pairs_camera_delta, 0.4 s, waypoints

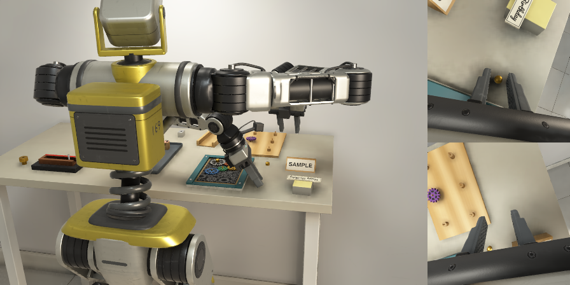R 244 -47 1483, 18 72 67, 93 10 -36, 40. L 128 108 1329, 54 80 26, -6 35 -94, 27. Base. Camera 1387, -3 -94 -35

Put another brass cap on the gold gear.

R: position x=+0 y=+0 z=+0 | L: position x=+0 y=+1 z=+0 grip=-27 | base forward=+0 left=+0 turn_left=+0.0
